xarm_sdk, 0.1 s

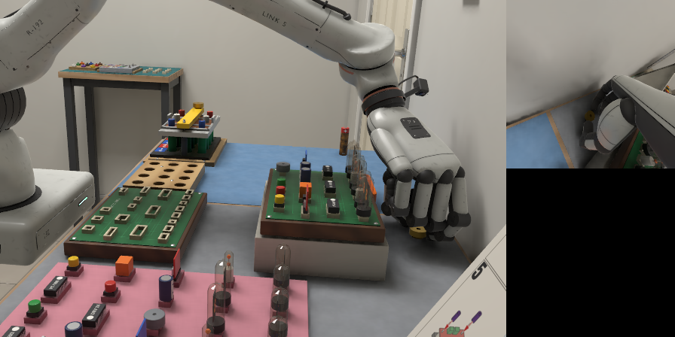R 802 -104 4, 0 0 -100, 55 -84 0, 18, tips 24 39 154, 24 94 157, 9 61 105, -14 57 94, -30 55 84. Base. Camera 609 -862 338, -8 95 -31, 100 9 4
arm.set_servo_cartesian([802.2, -103.8, 4.3, 179.9, 0.1, 33.4])
arm.set_gripper_position(112)
arm.move_thumb(23.9, 38.6, 154.5)
arm.move_index(24.2, 94.1, 156.7)
arm.move_middle(9.2, 61.5, 104.8)
arm.move_ring(-14.1, 56.8, 93.8)
arm.move_little(-30.0, 55.5, 84.4)
base.move(0.0, 0.0, 0.0)

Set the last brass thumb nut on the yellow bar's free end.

arm.set_servo_cartesian([802.5, -104.3, -0.7, 179.9, 0.0, 33.3])
arm.set_gripper_position(76)
arm.move_thumb(23.8, 42.6, 154.5)
arm.move_index(24.3, 89.1, 156.7)
arm.move_middle(9.2, 61.8, 104.4)
arm.move_ring(-14.2, 56.8, 93.7)
arm.move_little(-29.6, 55.5, 84.6)
base.move(-0.2, 0.2, 0.0)
